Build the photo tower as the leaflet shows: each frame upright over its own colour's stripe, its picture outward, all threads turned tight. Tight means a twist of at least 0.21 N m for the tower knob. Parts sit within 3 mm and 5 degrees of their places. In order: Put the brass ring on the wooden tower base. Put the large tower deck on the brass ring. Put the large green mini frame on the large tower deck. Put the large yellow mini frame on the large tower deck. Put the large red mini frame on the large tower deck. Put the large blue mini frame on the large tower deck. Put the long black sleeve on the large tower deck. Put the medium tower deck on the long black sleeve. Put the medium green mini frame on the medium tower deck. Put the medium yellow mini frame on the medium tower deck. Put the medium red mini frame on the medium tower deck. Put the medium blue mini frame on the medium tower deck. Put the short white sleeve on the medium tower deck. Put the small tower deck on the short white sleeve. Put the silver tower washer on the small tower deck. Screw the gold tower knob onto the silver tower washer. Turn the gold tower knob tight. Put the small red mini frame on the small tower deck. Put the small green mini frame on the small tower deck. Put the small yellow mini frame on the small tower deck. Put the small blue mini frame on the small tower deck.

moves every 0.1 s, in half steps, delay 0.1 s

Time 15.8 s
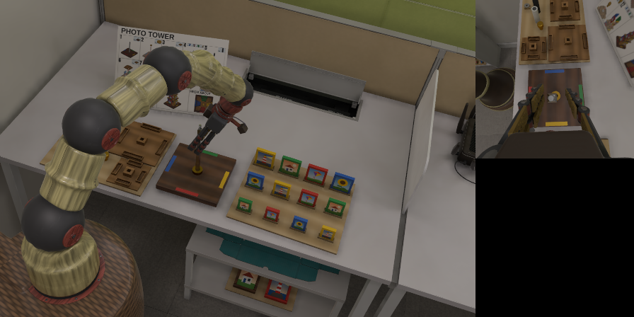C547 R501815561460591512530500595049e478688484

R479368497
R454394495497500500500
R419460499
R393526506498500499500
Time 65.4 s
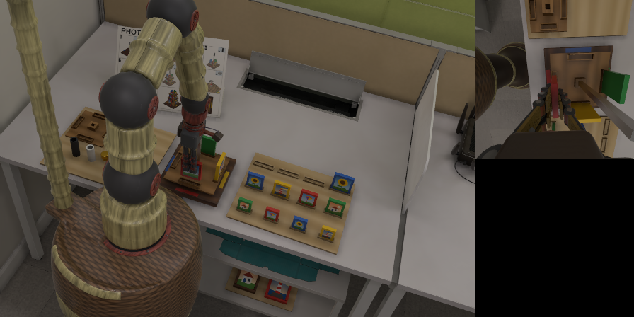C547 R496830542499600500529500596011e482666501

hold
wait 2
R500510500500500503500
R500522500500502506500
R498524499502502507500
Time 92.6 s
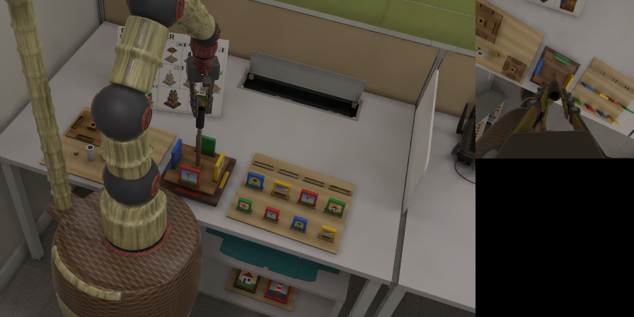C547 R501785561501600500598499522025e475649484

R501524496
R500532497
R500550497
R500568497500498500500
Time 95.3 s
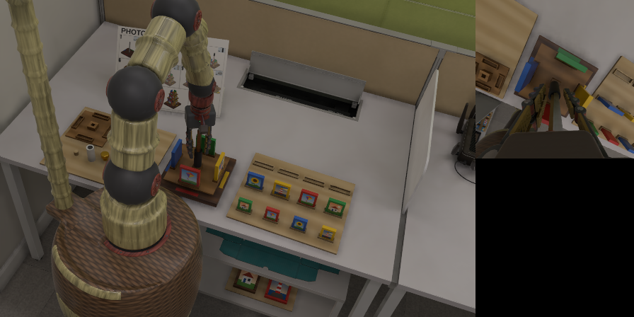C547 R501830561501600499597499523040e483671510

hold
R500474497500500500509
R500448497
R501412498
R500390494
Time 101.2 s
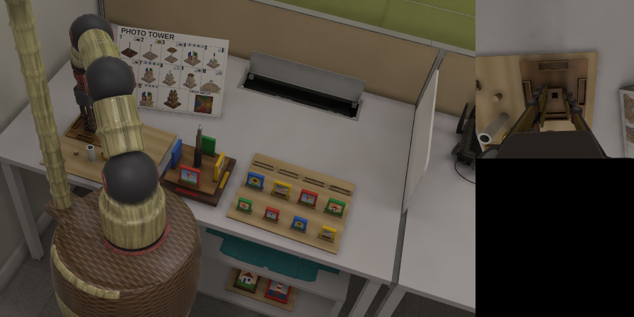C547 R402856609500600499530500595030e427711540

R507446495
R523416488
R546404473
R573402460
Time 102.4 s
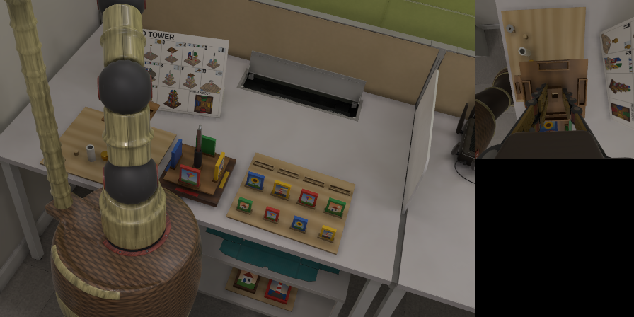C547 R446809586500600501530499595030e455664512

R609424443498498499500
R606432446
R599442448
R586452454
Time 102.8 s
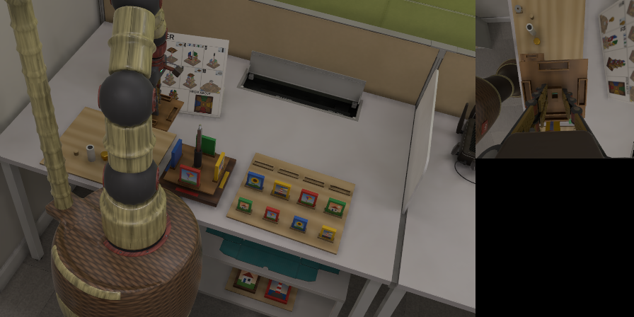C547 R467796575499600501529499596030e465654498

R571460463
R553470471
R539478478
R520486488498500499500
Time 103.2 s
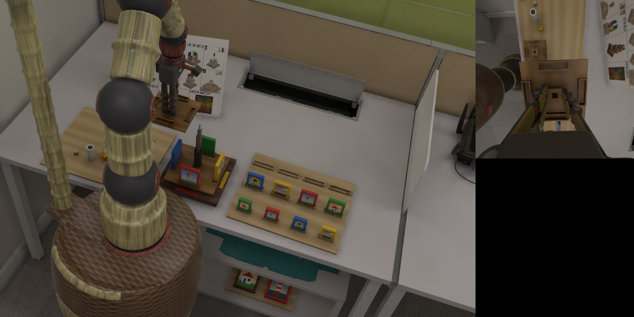C547 R479790569500600500529500596030e469650491

R508492494
hold
hold
hold
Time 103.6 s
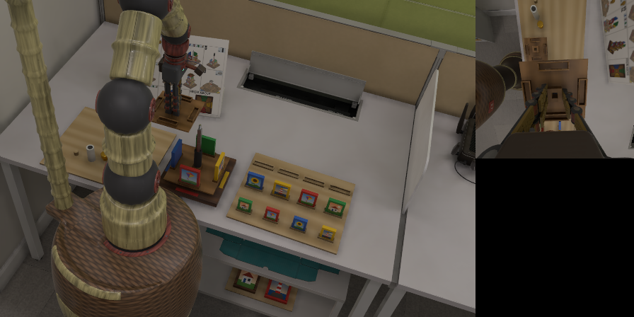C547 R480790569500600500529500596030e469650491

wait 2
R522498490
R544500482
R563500475
R570500473500502500500
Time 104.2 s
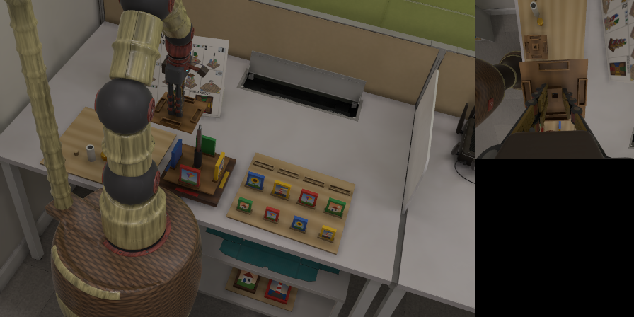C547 R485790567500600500529500596030e472650490

R566500475498502499500
R555502478
R540502484
R527504489
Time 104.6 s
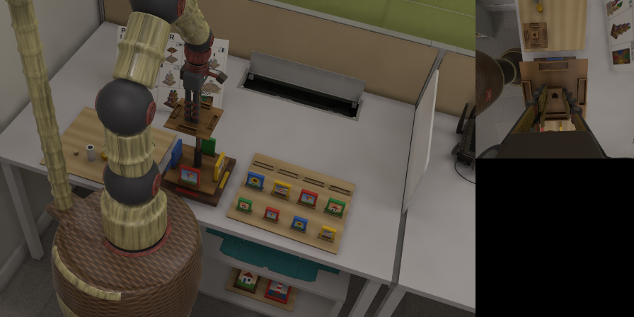C547 R498791562500600499530501595030e476650489

R514510493
R507516495
R501520496
R500520497
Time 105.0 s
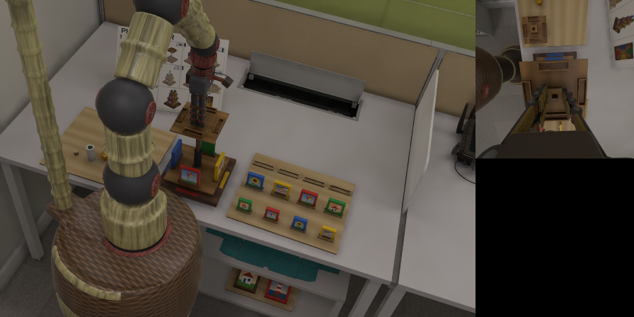C547 R501794561501600499530501595030e477652491

R500520497
R501520496
R501524496
R500530497
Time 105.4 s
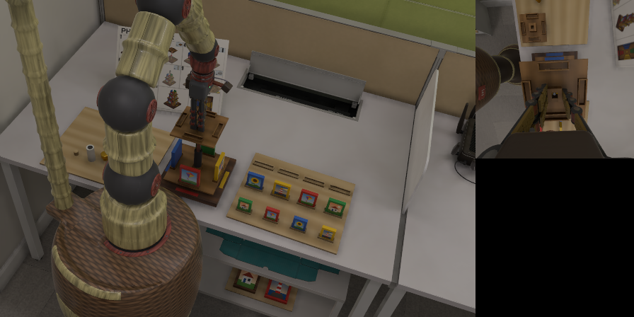C547 R501799561501600499530501595030e478654494

R500548497
R501564498
R501574498
R501570498
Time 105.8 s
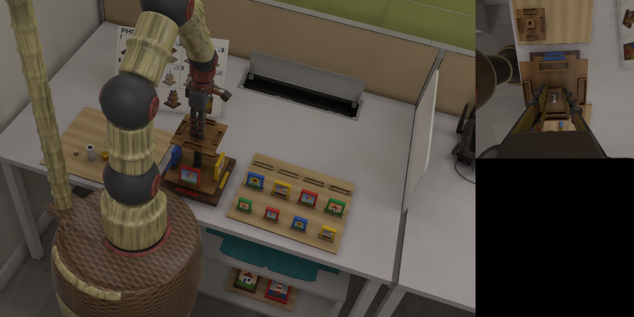C547 R501811561500600498530502595030e480660501

R500556497
R500542497
R500528497502498501500
R500518497502496501500
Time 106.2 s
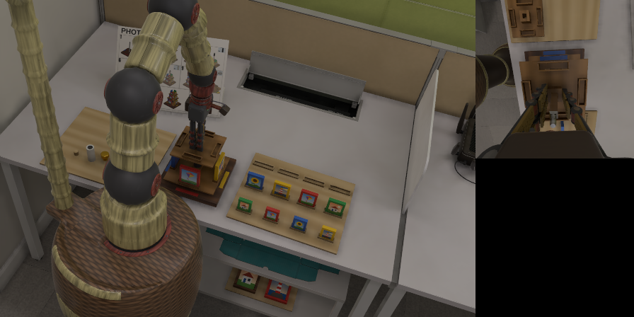C547 R501822561501600499530501595030e482666507

R500508497
hold
hold
R501496498500500500514
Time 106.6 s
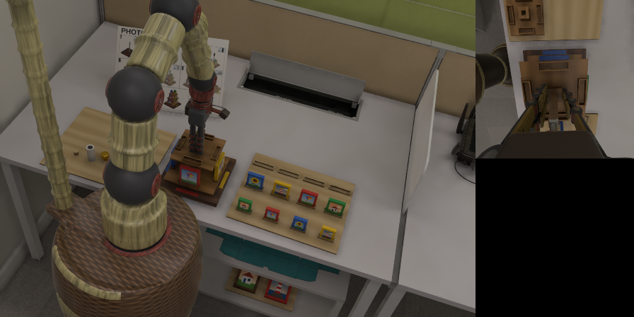C547 R501824561500600499528501596030e482667508

hold
hold
hold
hold
hold
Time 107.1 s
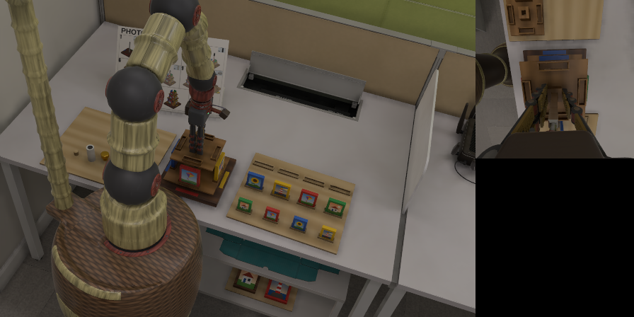C547 R501824561500600499528501596035e483667508

R498498496
hold
hold
hold
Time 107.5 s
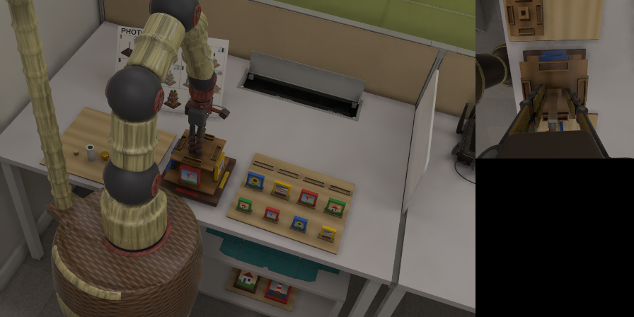C547 R500824561500600499528501596044e482667508

R501474496500500500486
R503446497
R501410498
R500388497
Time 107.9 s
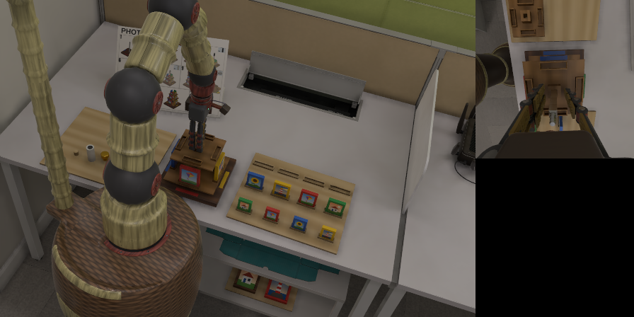C547 R501816561501600499528501596039e481661502

R501368498
R510368495
R548402483
R590448471
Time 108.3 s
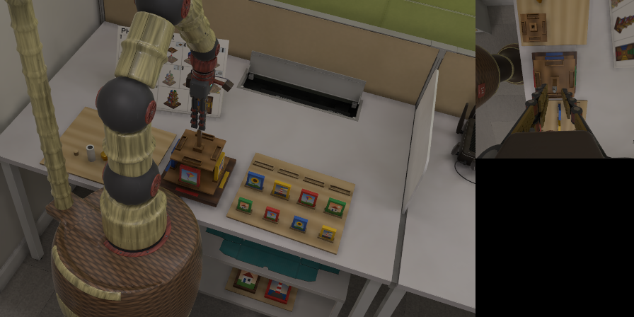C547 R504791560501600500528500596030e478650488

R619498464499502502500
R629528462
R630544461
R627546458498502499500
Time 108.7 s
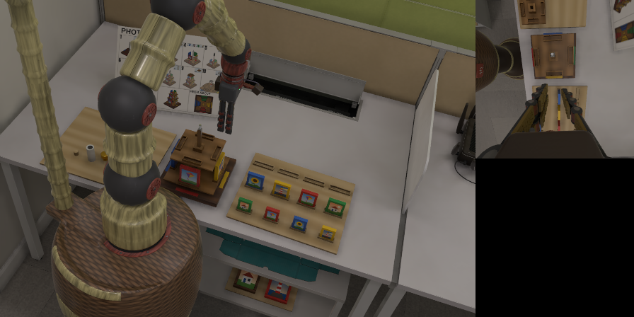C547 R528795553499600500529501596030e489652489

R627544458
R627544458500502497500
R629544459
R629546459501502498500
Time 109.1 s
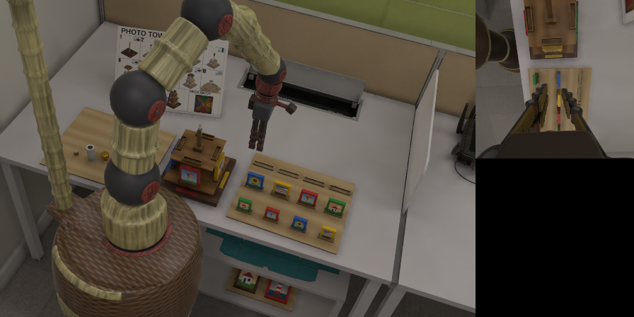C547 R554804545499600499530501595030e504660492

R629546459
R629546459
R629546459500502497500
R629546459
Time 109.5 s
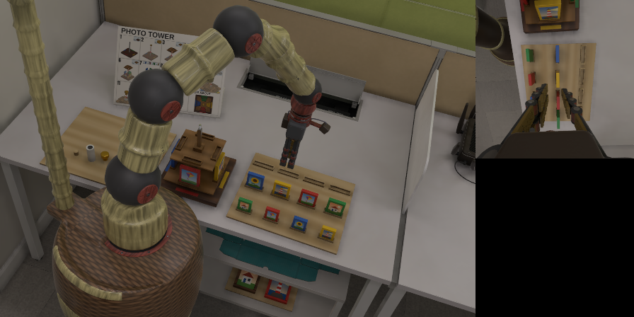C547 R580813537499600500531501595030e521670492

R627546461501502496500
R624546461
R618544463
R608542465500502497500
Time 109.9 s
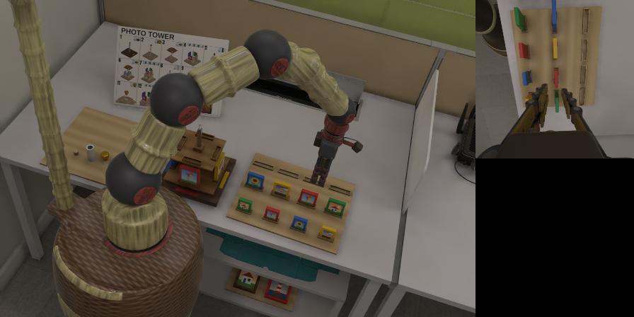C547 R605823530499600500532500595030e537683491

R584544474
R558548481
R530548489
R512538495
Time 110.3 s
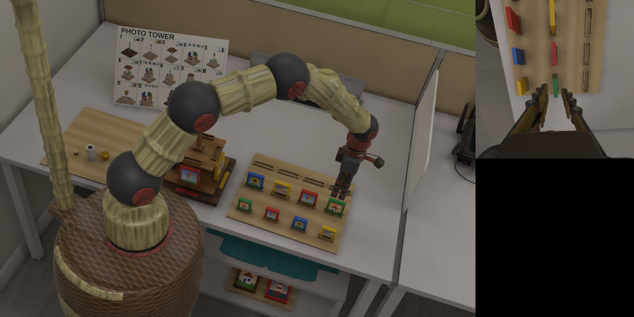C547 R619832525499600500532501595030e547694490

R501522498
hold
R498496499501500498500
hold
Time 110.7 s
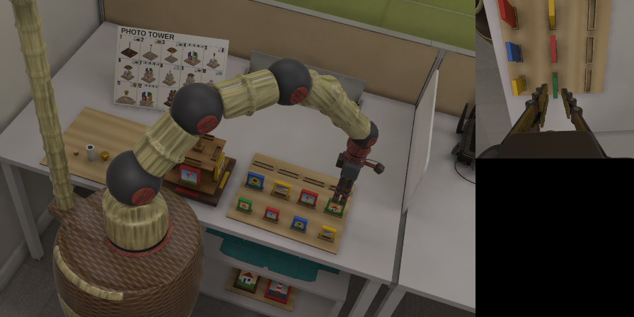C547 R619835525500600500532500595030e548696490

hold
R497498500
hold
hold
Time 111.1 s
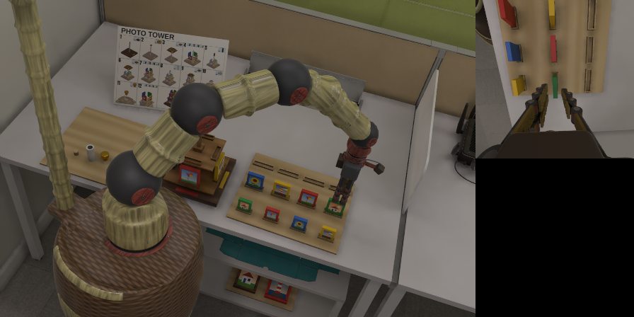C547 R619836525500600500532500595030e548697490

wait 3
R494496500
hold
R494496500
hold
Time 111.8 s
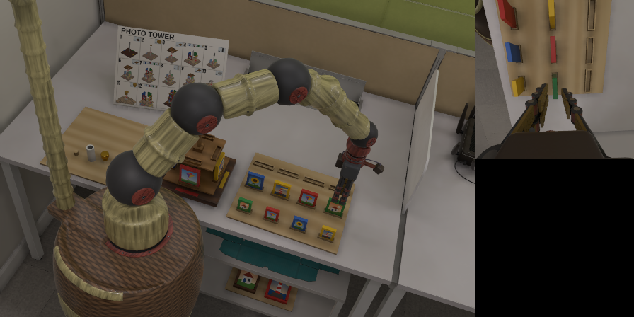C547 R619835525500600500532500595030e547696490

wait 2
R494518500
R494542500
R494558500
R499552502
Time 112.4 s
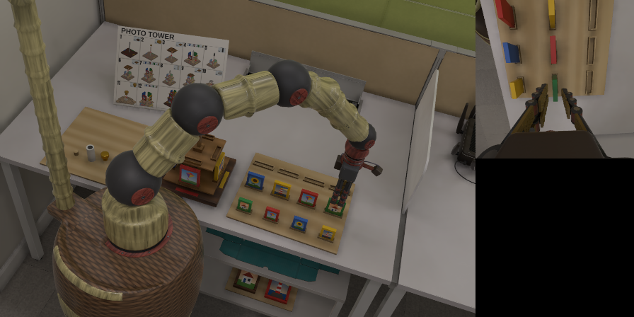C547 R618841525500600500532500595030e549702491

R497540500
R496526499
R497510500
hold
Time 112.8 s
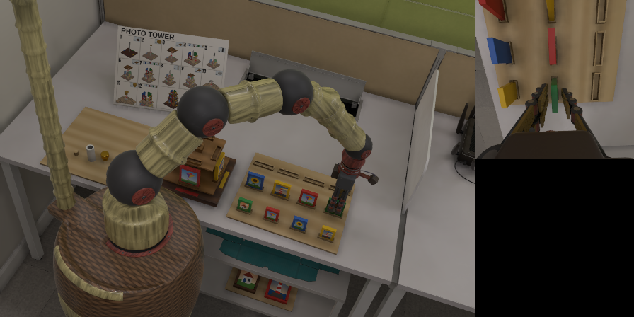C547 R619850526500600500532500595030e551706492

hold
R497496497500500500470
hold
hold
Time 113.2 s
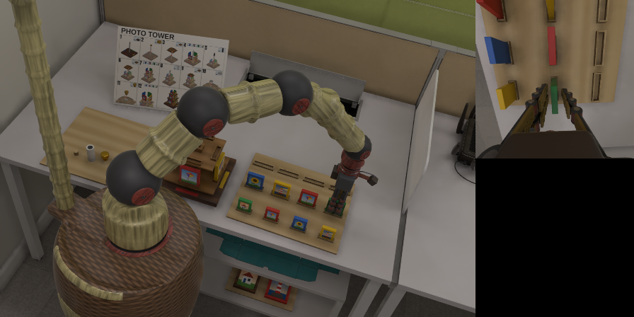C547 R618850526500600500532500595030e551706492

hold
R497496500
hold
hold
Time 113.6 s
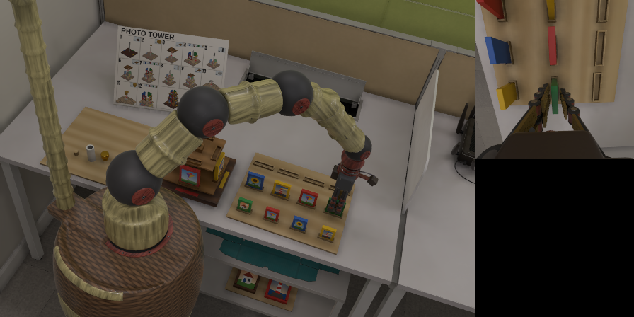C547 R618850526500600500532500595014e551706492

hold
hold
hold
hold
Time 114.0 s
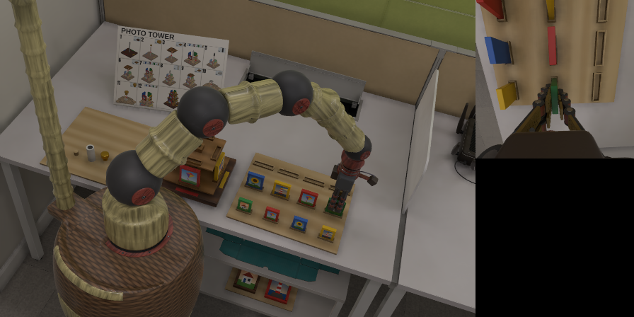C547 R618850526500600500532500595011e551706492

hold
R498474499
R497448500
R493412502500504500500
R479392506499512502500
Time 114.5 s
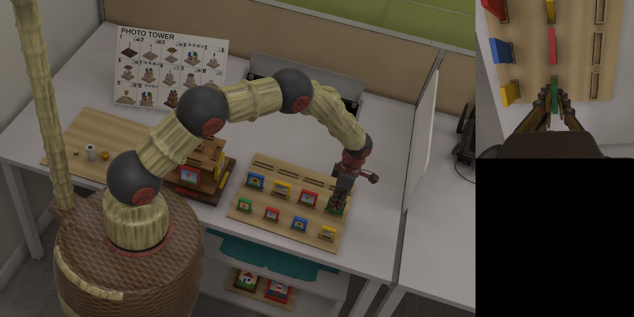C547 R619844526500600500533500595011e548700491

R463382516500528500500
R441390523499544502500
R422420531499558502500
R411450537499566502500
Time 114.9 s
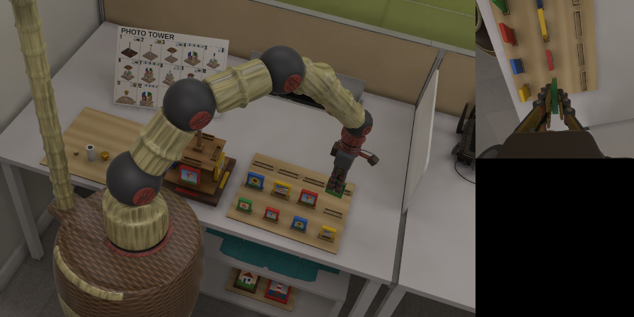C547 R610822529501600500553499585011e537683491

R407472539499570502500
R407476539499572502500
R405478538499572502500
R405476538499572502500
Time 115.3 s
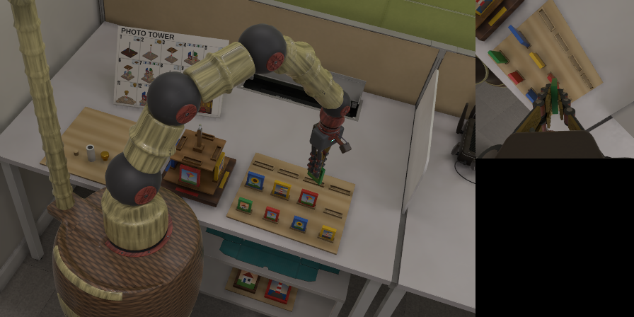C547 R592816537501600500587500550011e526674494

R405476538499572502500
R405476538500572500500
R407476539502572501500
R407476539502572501500
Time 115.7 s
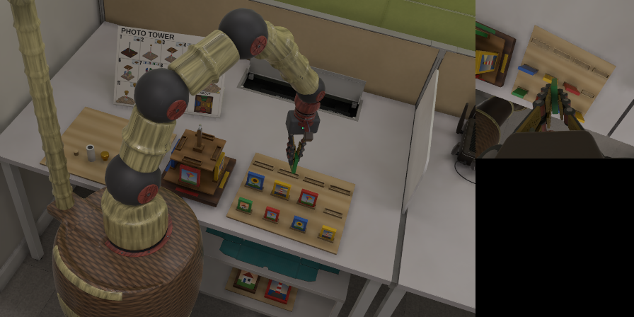C547 R573812546501600499600499502011e515668496

R407478539500572503500
R407478536499572502500
R408478538500572500500
R408478538502570501500
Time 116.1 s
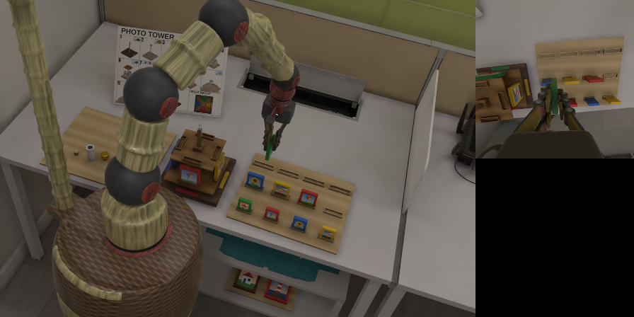C547 R555808554500600499588499453011e505663498

R408478538502570501500
R408476538502572501500
R408478538502572501500
R409482536502572501500
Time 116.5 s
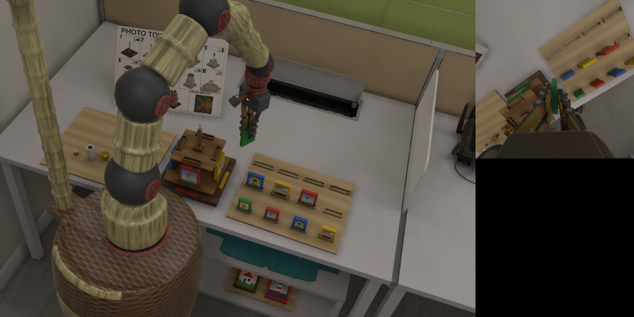C547 R536804562501600500555500416011e494660500

R411486537502572501500
R411490537502570501500
R416492534502566501500
R425494531500560503500
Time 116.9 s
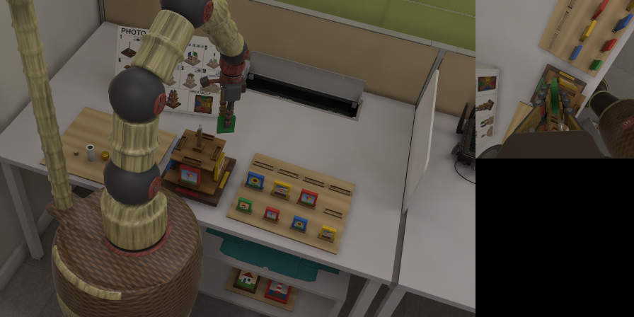C547 R518802570501600500509500400011e486658502

R437504525502552501500
R451518521502540501500
R468530510502526501500
R486528504502512501500
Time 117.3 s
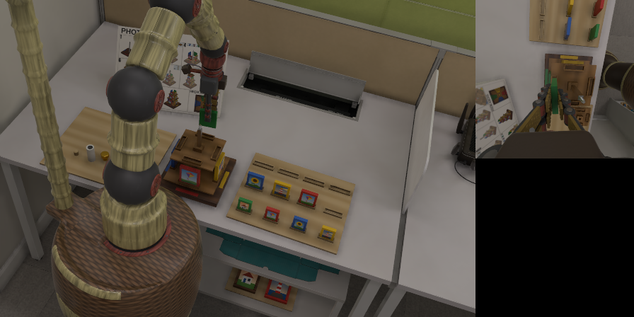C547 R505805576500600500476500403011e482660506

R497516497
R500504497
R501498496500500500500
hold
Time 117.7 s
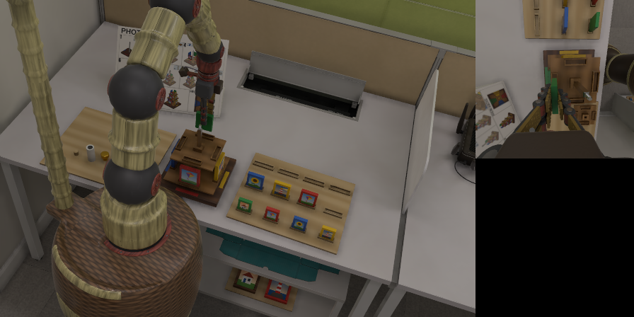C547 R504808576500600501473501404011e482661507

hold
hold
hold
R503496497
R504496495
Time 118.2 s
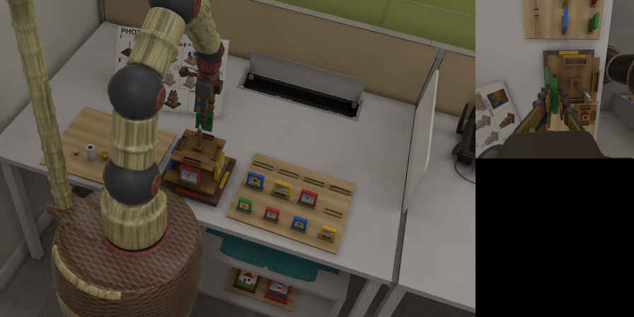C547 R505808576500600500473500404011e482662507

hold
hold
hold
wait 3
R503512497502502501500
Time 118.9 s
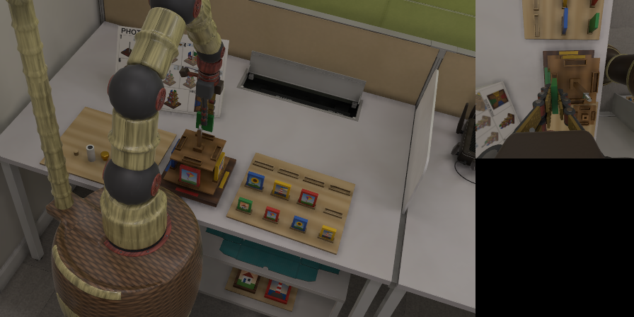C547 R505808576500600500473500404011e482662507

R505524497
R505528497502502501500
R504520498503502500500
R501516496
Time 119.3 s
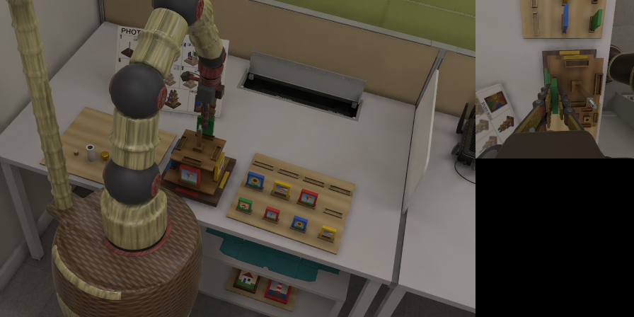C547 R506814576499600501471501404011e484664510

R500514494
R500512497
R501510498
R501506498
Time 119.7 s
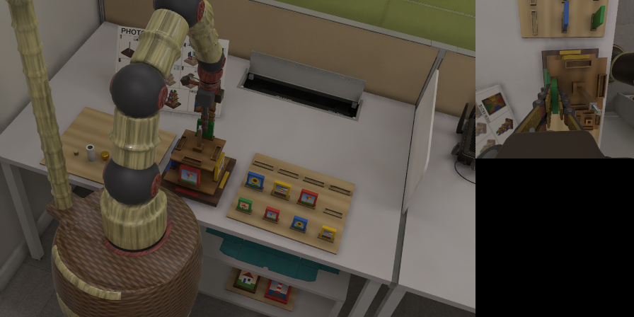C547 R506817576500600502471501404011e484666511

hold
hold
hold
R500496497500500500511
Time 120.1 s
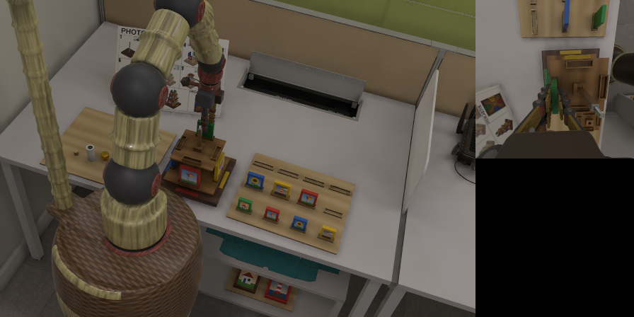C547 R506817576500600502471502404011e484666511

hold
hold
hold
hold
hold
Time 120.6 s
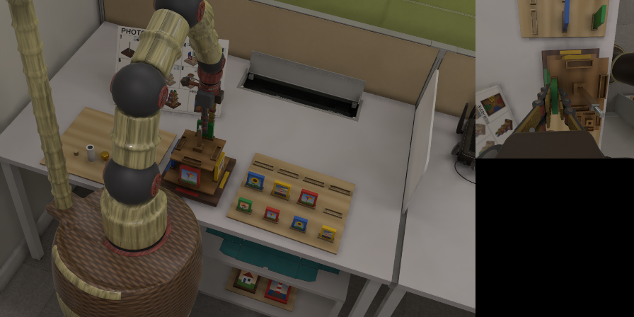C547 R506817576500600502471501404018e484666511

hold
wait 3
R500476497
R501452498500500500508
R505418497
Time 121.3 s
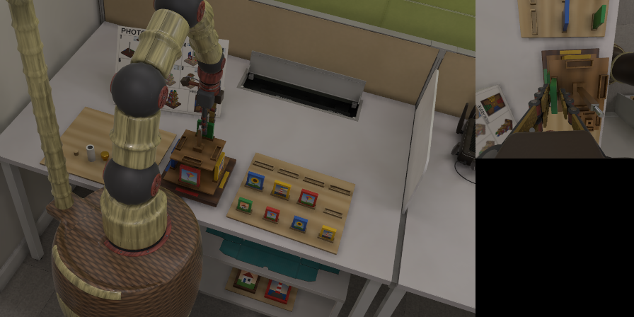C547 R506815576500600502471501404022e484664509

R516406487
R551424470
R588462454
R611504442497502500500
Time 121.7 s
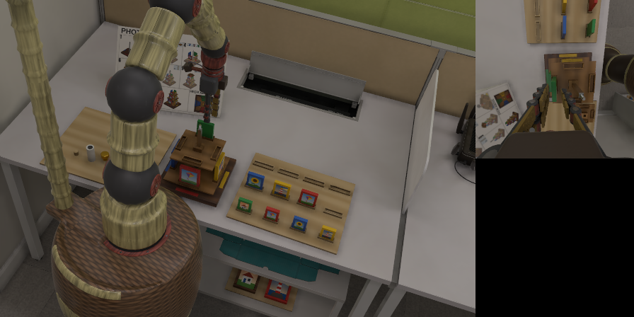C547 R512800572500600502471502404030e485657500

R614532442
R610550441497502500500
R606556443498502499500
R606556443
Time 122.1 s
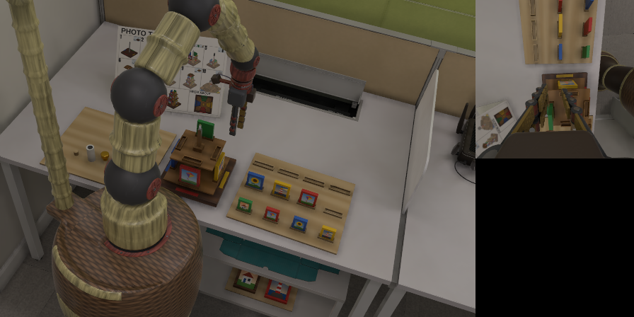C547 R535806561499600501470501405030e498661500

R606556443500502497500
R606558443
R605558444
R598556449498502499500
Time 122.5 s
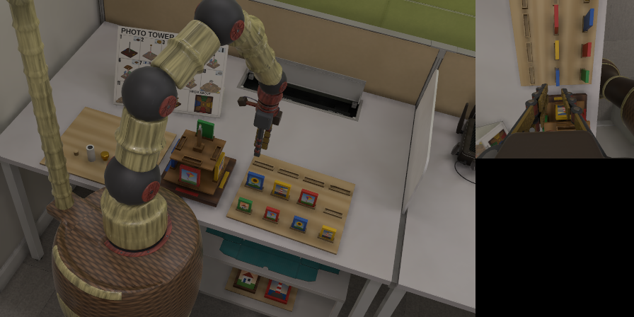C547 R556818550499600501469500405030e512670500

R587552453
R565552463
R543552474
R520546486
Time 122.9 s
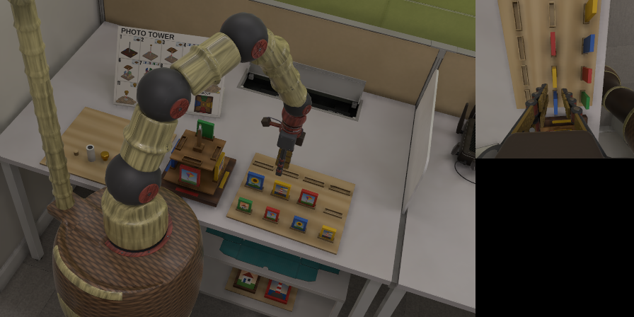C547 R572829542499600500468500405030e523678500

R506538492
R500520497
hold
R500496500
